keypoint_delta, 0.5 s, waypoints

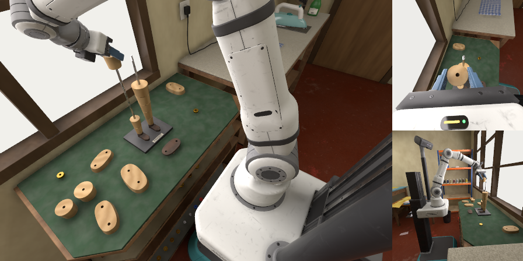R -265 278 562, 22 71 67, 95 0 -31, 47. Base. Camera 1443, -2 75 66, 100 2 0

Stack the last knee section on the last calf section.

R499683500508499497493499502
